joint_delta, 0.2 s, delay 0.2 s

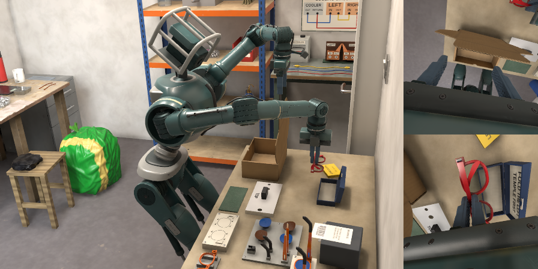R joints 107 10 -116 65 -64 78 -41, 555 -54 117, 0 0 -100, 100 0 0, 6. L joints 134 31 -102 94 128 -99 63, 402 117 336, 0 0 -100, 0 -100 0, 84. Torso joints 323. Base. Camera 679 -1610 940, -31 85 -42, 95 32 -6

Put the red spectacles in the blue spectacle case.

R452509493412485495414500 B500500500
